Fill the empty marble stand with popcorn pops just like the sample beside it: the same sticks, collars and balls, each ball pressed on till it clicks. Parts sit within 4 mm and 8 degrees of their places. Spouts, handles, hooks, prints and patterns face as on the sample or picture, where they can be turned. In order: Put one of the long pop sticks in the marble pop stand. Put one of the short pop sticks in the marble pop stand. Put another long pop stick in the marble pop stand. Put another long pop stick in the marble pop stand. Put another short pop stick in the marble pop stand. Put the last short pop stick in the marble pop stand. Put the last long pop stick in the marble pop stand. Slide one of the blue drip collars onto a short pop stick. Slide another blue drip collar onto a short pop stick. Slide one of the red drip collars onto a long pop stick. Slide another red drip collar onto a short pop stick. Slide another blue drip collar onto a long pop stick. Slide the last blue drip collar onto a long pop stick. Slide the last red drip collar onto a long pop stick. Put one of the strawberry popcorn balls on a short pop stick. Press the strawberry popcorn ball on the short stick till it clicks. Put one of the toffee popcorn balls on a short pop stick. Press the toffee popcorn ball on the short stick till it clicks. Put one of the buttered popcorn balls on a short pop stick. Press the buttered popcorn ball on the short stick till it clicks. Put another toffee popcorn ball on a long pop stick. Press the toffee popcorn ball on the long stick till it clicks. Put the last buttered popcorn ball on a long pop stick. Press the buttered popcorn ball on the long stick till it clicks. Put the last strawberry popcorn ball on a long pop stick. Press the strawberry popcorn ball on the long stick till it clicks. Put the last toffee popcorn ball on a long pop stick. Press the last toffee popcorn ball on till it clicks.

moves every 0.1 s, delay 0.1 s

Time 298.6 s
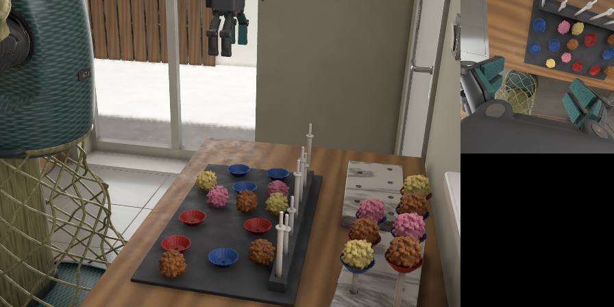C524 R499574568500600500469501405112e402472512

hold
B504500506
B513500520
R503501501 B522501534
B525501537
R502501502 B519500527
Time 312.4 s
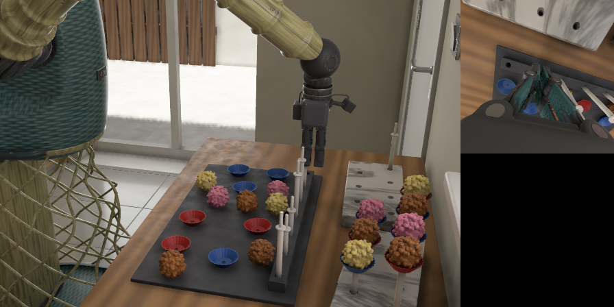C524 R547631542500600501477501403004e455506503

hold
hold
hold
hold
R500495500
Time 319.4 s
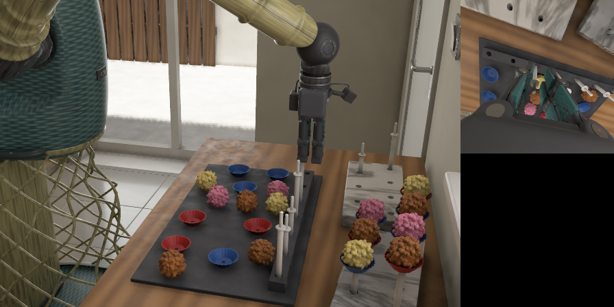C524 R543619525500600501476501403022e442503493

R499500500500500500478
hold
hold
hold
hold
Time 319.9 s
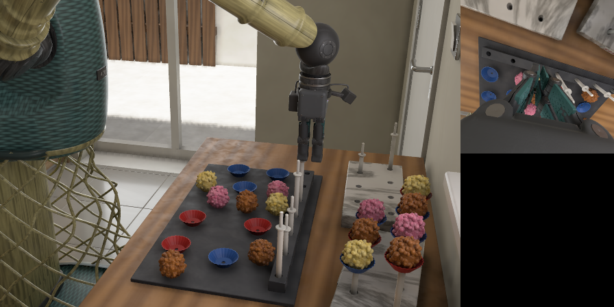C524 R543620525500600501476501403004e442503493

hold
R500494501
R501487501
R504477502
R509472504
R523477510e511499511
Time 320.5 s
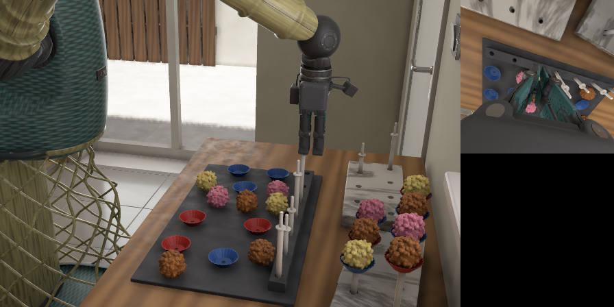C524 R543614525500600501476501403004e441501493

R537485515e526507519
R547493518e535512526
R551496520e538516528
R551497521e539518530
R551498520e538520531
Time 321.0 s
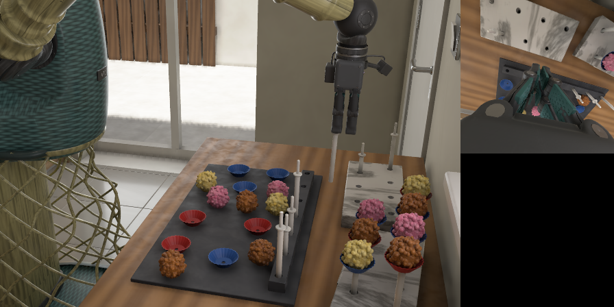C524 R564606533500600501476501403004e455505505

R552500521e538525533
R551501520
R545503518
R538504515
R525507510
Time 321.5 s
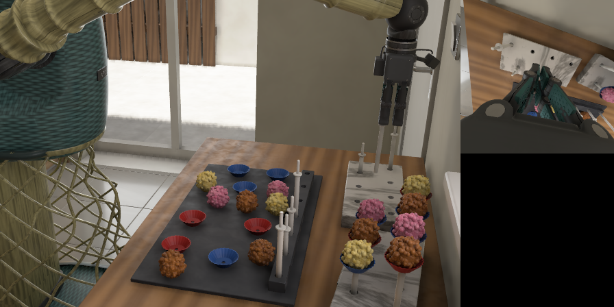C524 R591606543499600501476501403004e476519523

R513509505
R505505501
R501501500
hold
hold
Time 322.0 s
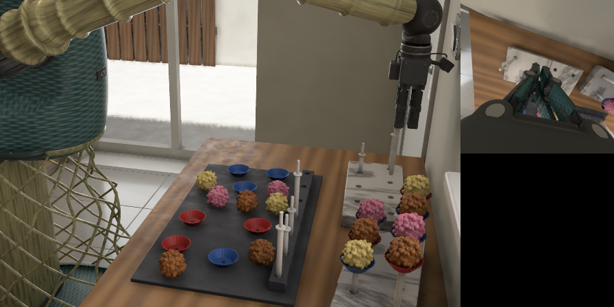C524 R599609546500600501476501403004e482526530

R501506499
R501512499
R501513500
R500511500
R499511500e501506496
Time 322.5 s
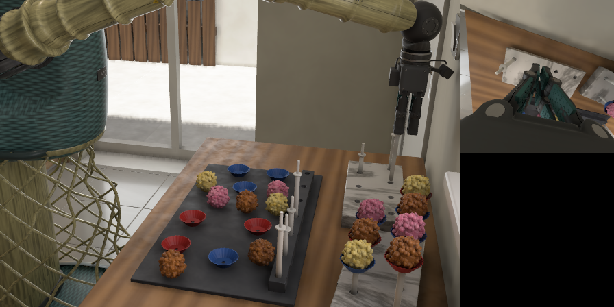C524 R599613546500600501476501403004e483528530

R500511500
R500512500
R500511501
R500507501
R500504501
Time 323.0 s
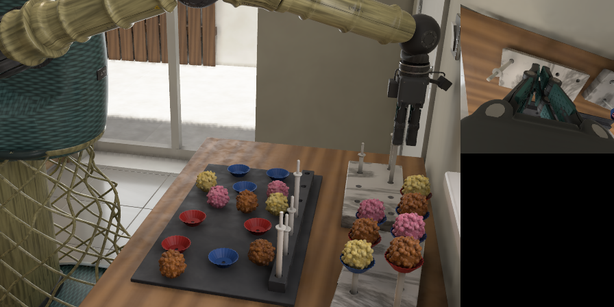C524 R599619546500600501476501403004e484531529

R499502500
hold
hold
hold
hold
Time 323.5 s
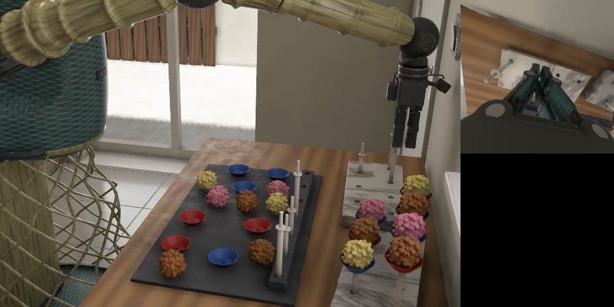C524 R599620546501600501476501403004e484531529

hold
hold
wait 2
R500500500500500500516
hold
hold
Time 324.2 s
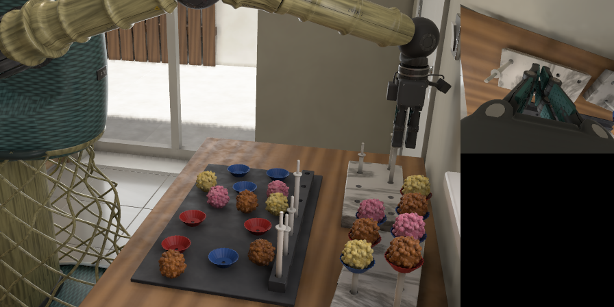C524 R599621546501600501476501403008e484531529

hold
hold
R500497501
R500492500
R498482499
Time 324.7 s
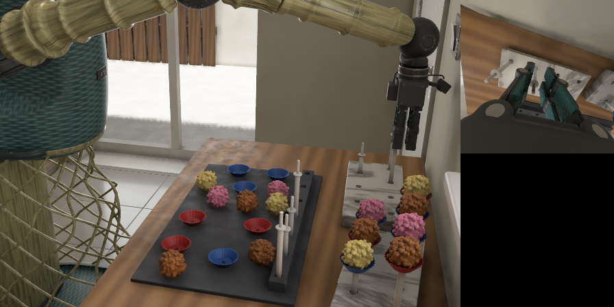C524 R599620546501600501476501403022e484531529

R495473498
R488467493e486479489
R479464487e478473480
R469469480
R463478476
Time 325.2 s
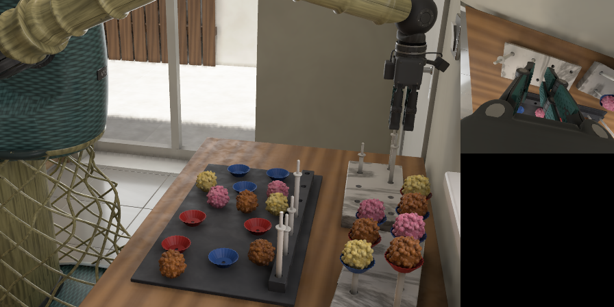C524 R594606543501600501476501403022e477521524

R460488474
R458496473
R457502473e465484466
R457504473e465489466
R458506473
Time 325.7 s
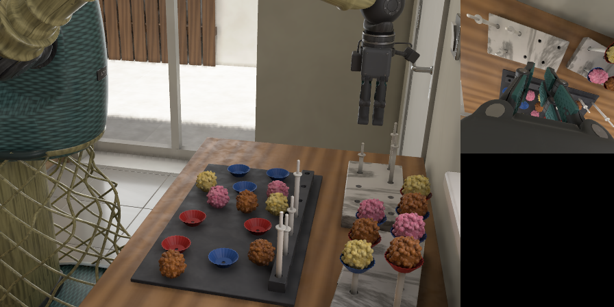C524 R572600529501600501476501403022e458507507

R458507473
R458508474
R459508474e466496472
R463509477e469500474
R469511480
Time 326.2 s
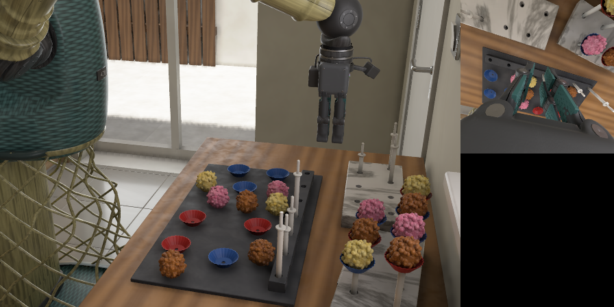C524 R549604514501600501476501403022e438502490

R479511487
R489509493
R495507498
hold
hold
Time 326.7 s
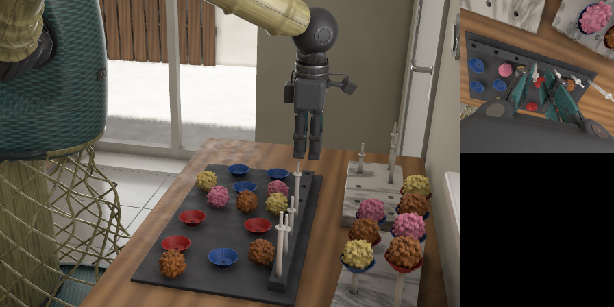C524 R538610507501600501476501403022e430503484

hold
hold
hold
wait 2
R500505501
R500511501
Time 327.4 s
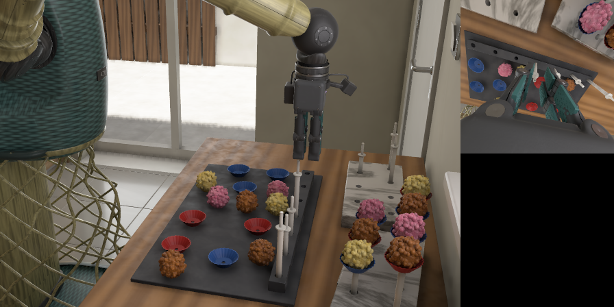C524 R538610507501600501476501403022e430503484

R500516501
R500518501
R500515501
R499510501e502506496
R499506501e500505496
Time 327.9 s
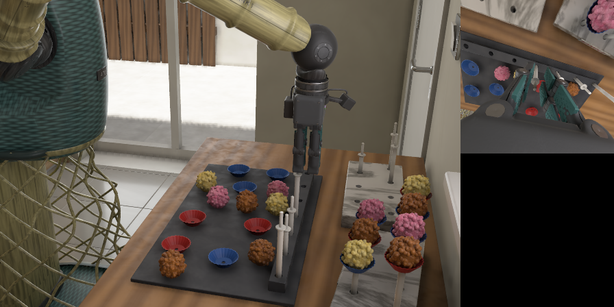C524 R538618507501600501476501403022e433505484

Re500502499
R500500500
R500499501500499500478
hold
hold
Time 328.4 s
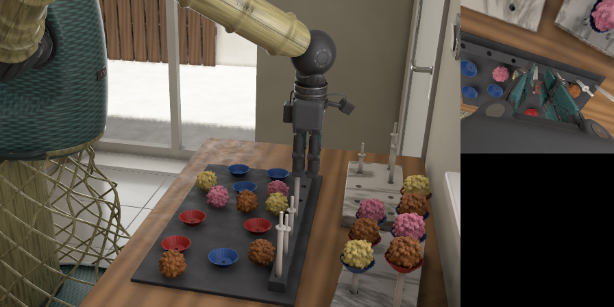C524 R538619508501600501476501403022e434507483

hold
hold
hold
R500494500
R501487500
R503478502
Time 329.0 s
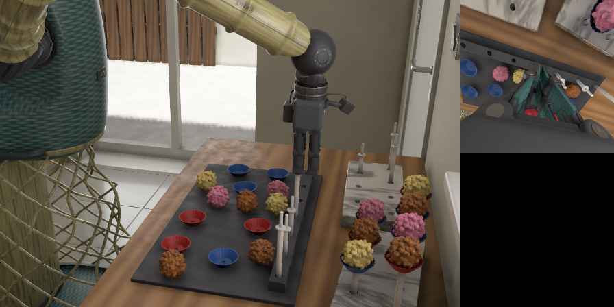C524 R538619507501600501477501403004e433506483

R509473504
R523476510e513497512
R538484515e528504518
R548493518e538508525
R551496519e541511528
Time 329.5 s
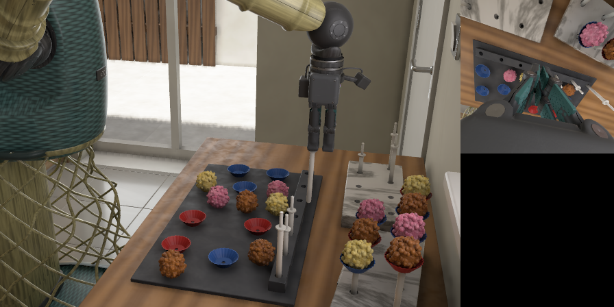C524 R548607511500600501477501403004e439504489

R551497520e541515529
R551497520e540518530
R551499519e540520532
R551500519e539523533
R545502518e535524531
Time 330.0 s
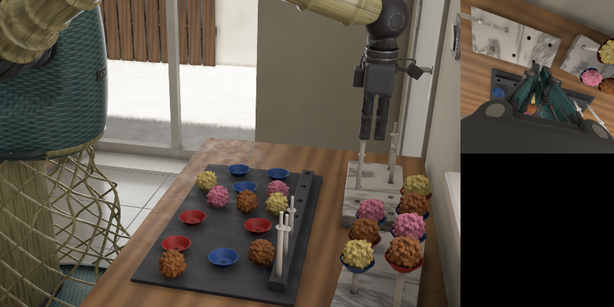C524 R576605521500600501477501403004e462514506

R538505515e530525527
R525507509
R513509504500501499500
R504505501
hold
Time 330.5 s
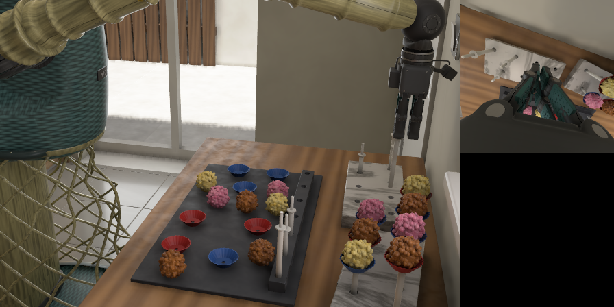C524 R594608528500600501476501403004e476525518

hold
hold
R501506499
R502512498
R501513499
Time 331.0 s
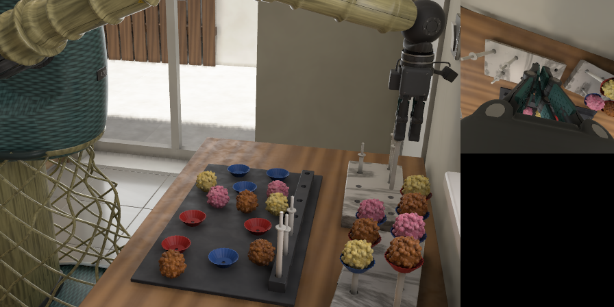C524 R594610528501600501476501403004e477526518

R500512500
R499511501
R500511501
R500512500
R500511500
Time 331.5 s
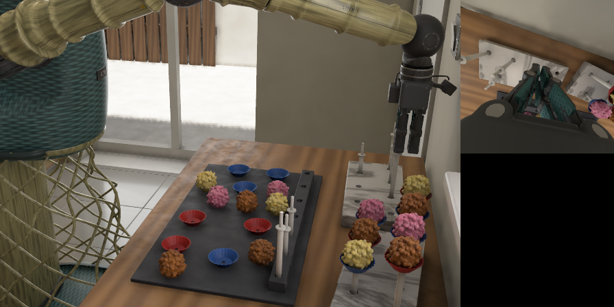C524 R594617528501600501476501403004e478529518

R500507500
R499504501
R499502501
hold
R500501500
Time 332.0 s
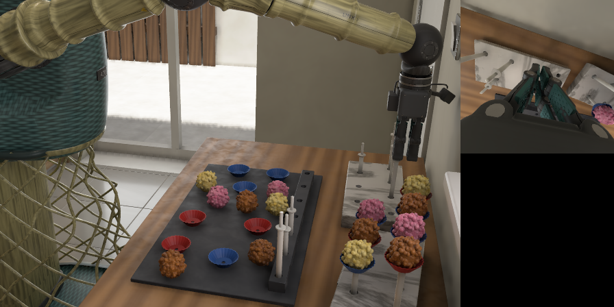C524 R594620528501600501476501403004e478530518

hold
R500501500500500500516
hold
hold
hold
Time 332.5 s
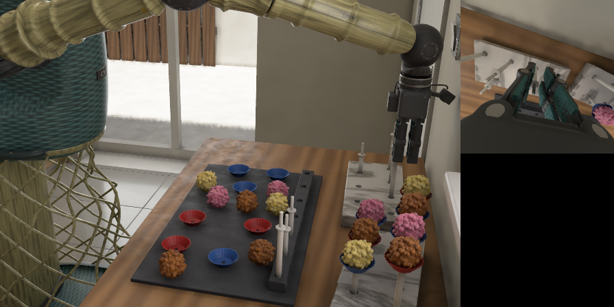C524 R594621528501600501476501403022e478530518

R500498501
R500493501
R498487500
R493476496
R485468491e483479487
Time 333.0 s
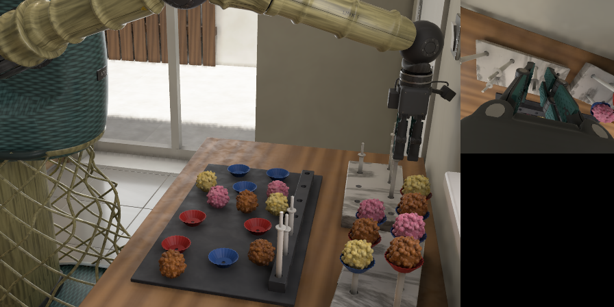C524 R594618528501600501476501403022e478529518

R473470483e474474477
R462479477e466472469
R457489473e462475466
R455497472e461480466
R454504471e461485466
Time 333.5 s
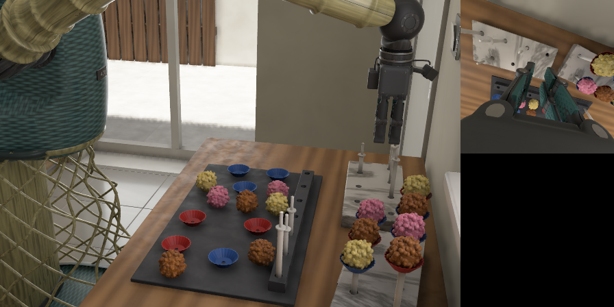C524 R578605518501600501476501403022e462515505

R453507471e462489467
R453509471e462492469
R454510472e462495471
R455512473e463497472
R457514473e464500474
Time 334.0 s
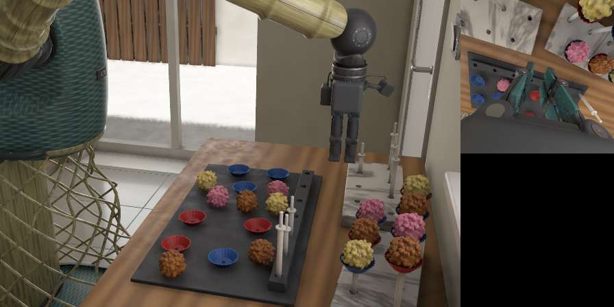C524 R553610502501600501476501403022e440509487

R463517477e470503478
R470520482e478506482
R482517489
R492513496
R498506499
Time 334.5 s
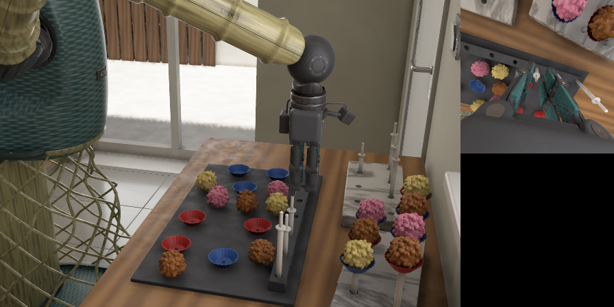C524 R534619490501600501476502403022e426510476

hold
hold
R500500501
R500501501
R500506501
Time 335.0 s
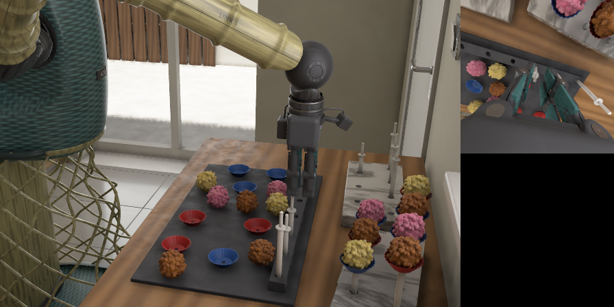C524 R534621490501600501476501403022e426511475

R499511501
R499516501
R500517501
R500514501e504507498
R500511501e502506498
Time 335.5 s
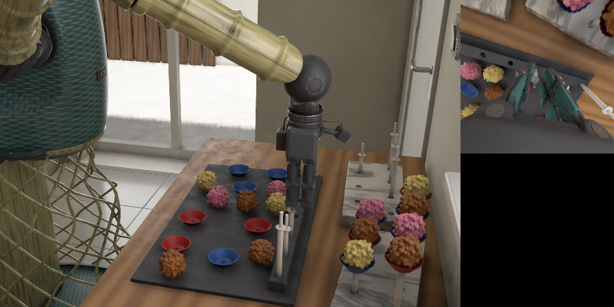C524 R534628490501600501476501403022e428513476

R499506501e501503499
R500502501e500501499
hold
hold
R500499500499500500478
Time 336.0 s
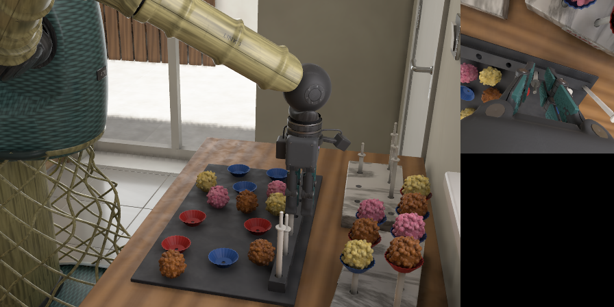C524 R534631490501600501476501403022e429515475

hold
hold
hold
hold
hold
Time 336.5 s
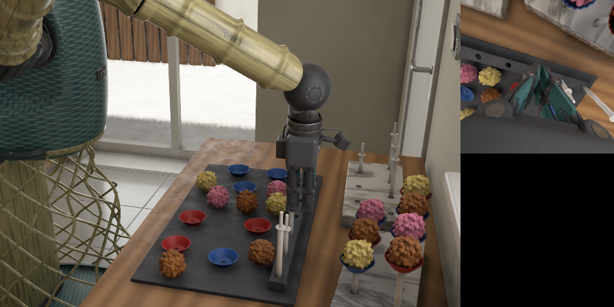C524 R534631490501600500476500403004e429514475

R500494501
R500487501
R501479503
R505474507
R515477518e508493510
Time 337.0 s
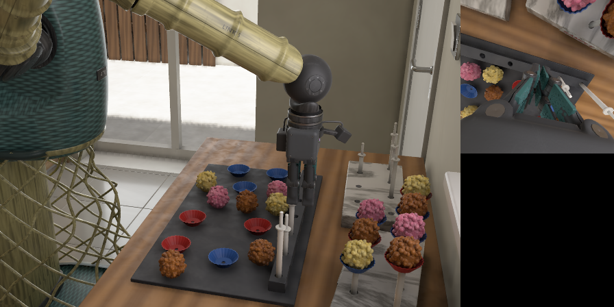C524 R534626490501600500476500403004e428512476

R525483529
R532491536500500500500
R535495540
R535497541e534503526
R534498541e533505525
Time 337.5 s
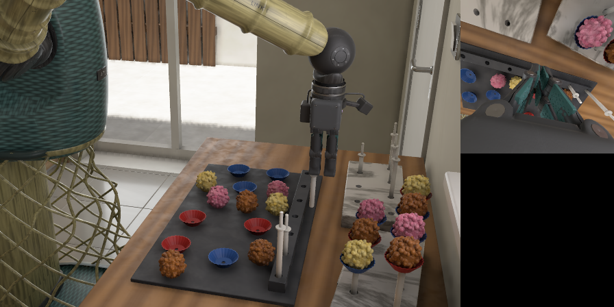C524 R548618506500600500476501403004e440509487

R534499540e533505527
R535498541e532506529
R535498541
R534499540
R530502535
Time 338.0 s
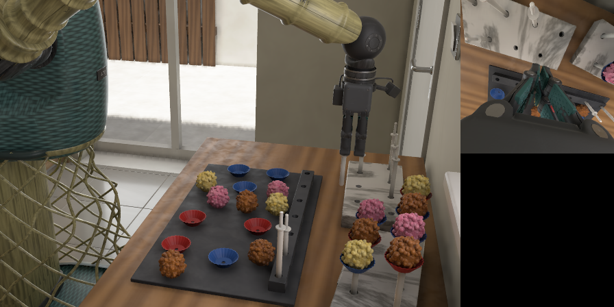C524 R567617528500600501476501403004e459512503

R525505529
R516507519e515511513
R508508509
R503505503
hold
